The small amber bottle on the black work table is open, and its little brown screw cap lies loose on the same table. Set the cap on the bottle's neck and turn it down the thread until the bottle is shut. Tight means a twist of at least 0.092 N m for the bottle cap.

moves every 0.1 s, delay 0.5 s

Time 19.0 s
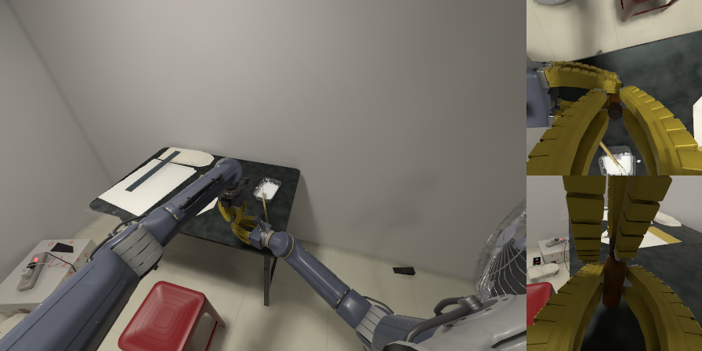C538 R474675389419518557557500582023e576659289 L472662386501600500408501539018e430601310

L500497500
L500492500
L498482498
L496472495
R500500503 L490471489504500500500
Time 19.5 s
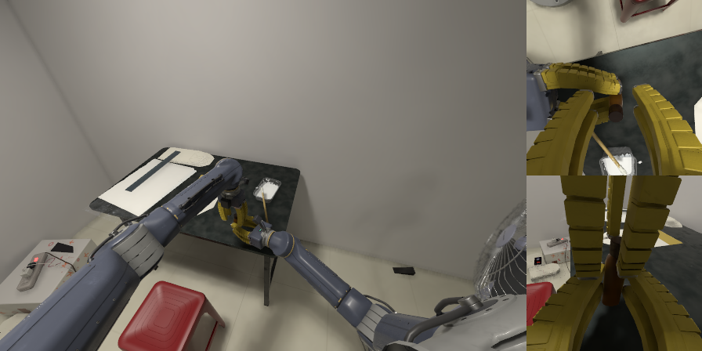C538 R474675389419518556557500582023e577658290 L472663386500600500408500540048e430601310

R500500507500502500500 L485478481508500500500
R499500514500505500500 L478487473512500499500
R498500524500508500500 L476490469515500498500
R498500534500511500500 L475491467516500498500
R497499541500514500500 L476492468515500499500
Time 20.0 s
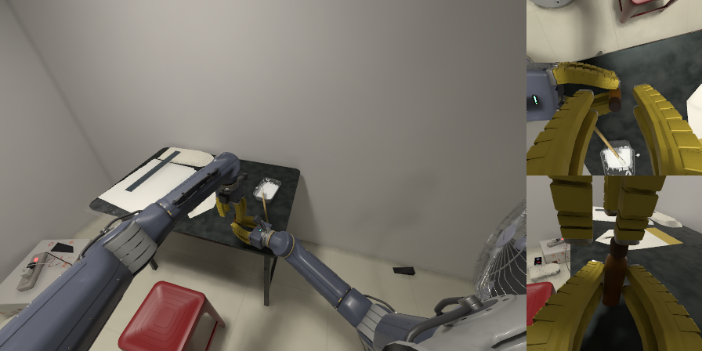C538 R474675390419518556557500582023e577658290 L470652384500600502408499540048e423599310

R497500543500515499500 L479494473513500499500
R498501544500515499500 L485496481509500499500
R498502543500514500500 L492498489505500499500
R497501541500511500500 L497499496
R497502538500507500500
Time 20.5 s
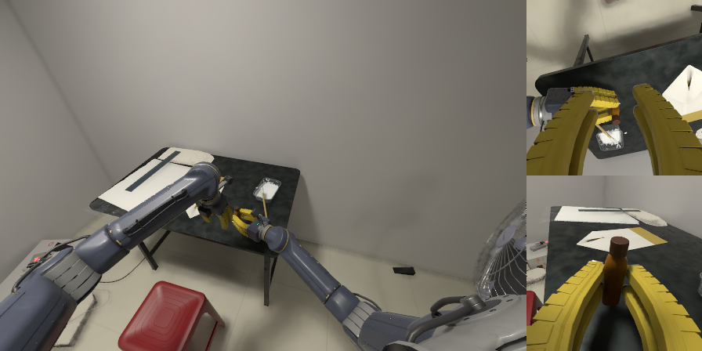C538 R473674403428517567568500573023e563659292 L458646368502596529408490539048e395608295

R497507530
R499512521
R500512511499501500500
R502510505
R500507501 L500500499
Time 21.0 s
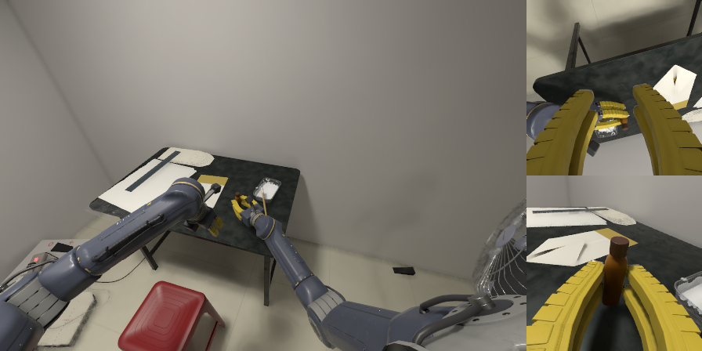C538 R471675425443517580581500558023e544655301 L454645363503593538408487538048e387611288

R501505501500500499500
hold
R500501499
hold
hold
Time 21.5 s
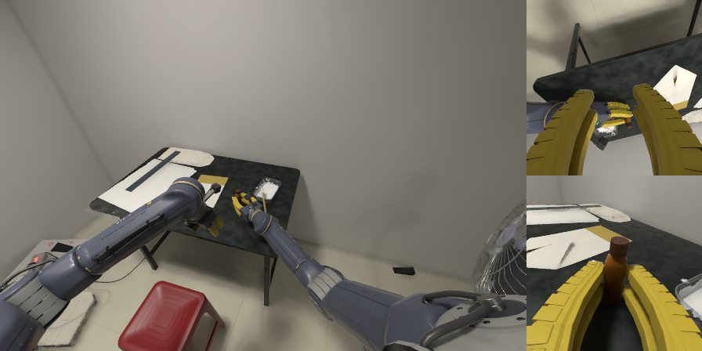C538 R471680431444517581582500557023e547650311 L454645363503593537408488538048e387611288

R500501500500500500537
hold
hold
hold
hold
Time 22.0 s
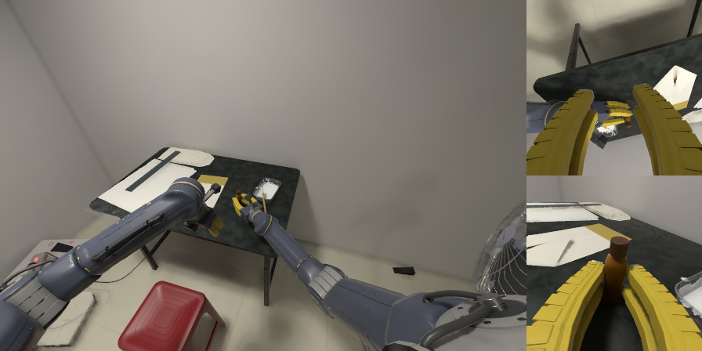C538 R471680431444517581582500557023e548650311 L454645363503593537408488538048e387611288

hold
hold
hold
R500499499
R502498495
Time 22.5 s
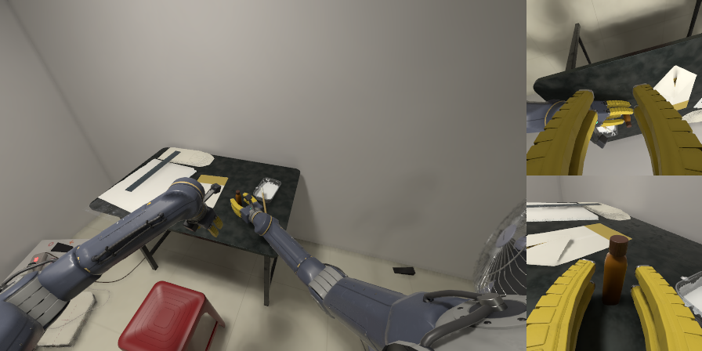C538 R471680431444517581582500557057e548650311 L454645363503593537408488538048e387611288

R506497490
R511494483
R515489478499500500500
R517485474497500498500
R518482476496500497500
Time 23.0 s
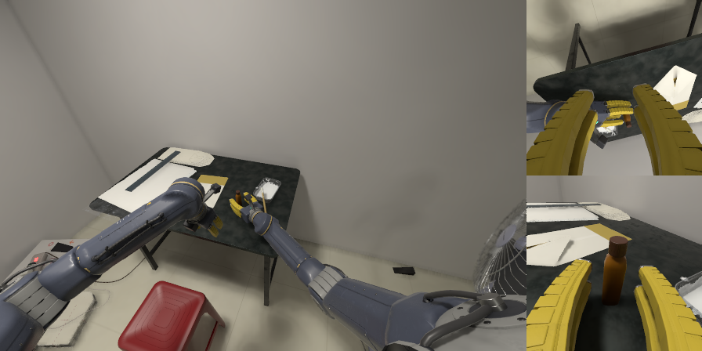C538 R472680430444517581582500557057e547651310 L454645363503593537408488538048e387611288

R516481479495500497500
R513482483496500497500
R508487488497500498500
R504492493
hold
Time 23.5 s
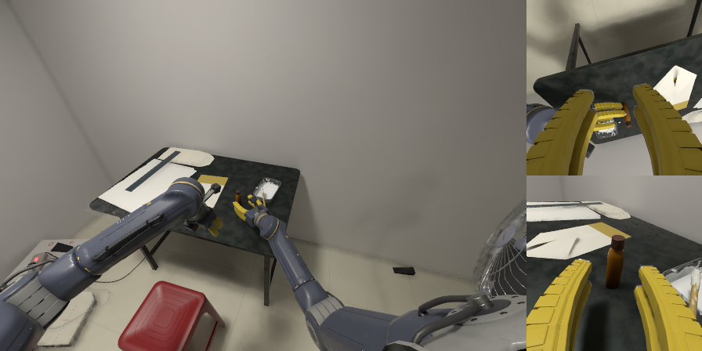C538 R479674419444522580582500557057e542659291 L454645363503593537408488538048e387611288

R500499500500500500500
R500499501
hold
hold
hold
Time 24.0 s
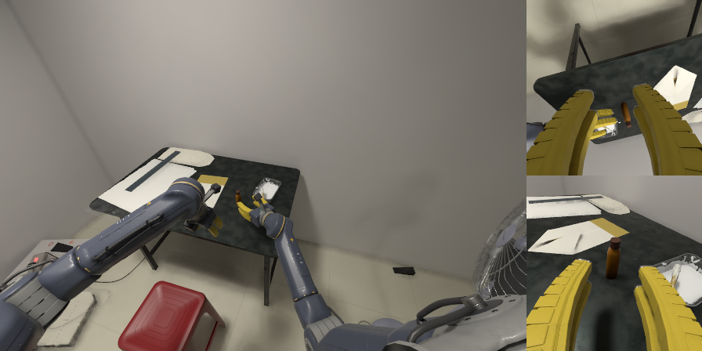C538 R484668413445527579582500557057e541661285 L454645363503593537408488538048e387611288

hold
hold
hold
hold
hold
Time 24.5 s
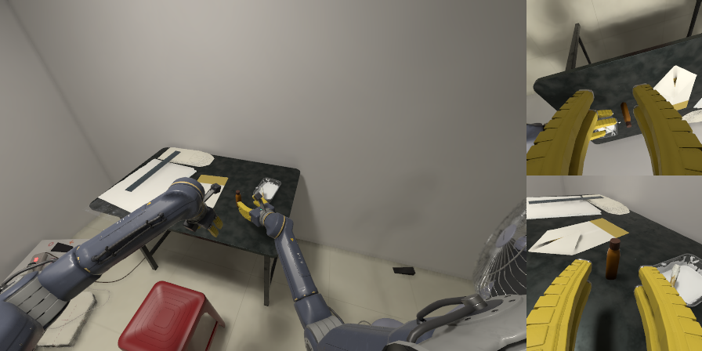C538 R484668413445527579582500557057e541661285 L454645363503593537408488538048e387611288

hold
hold
hold
hold
hold
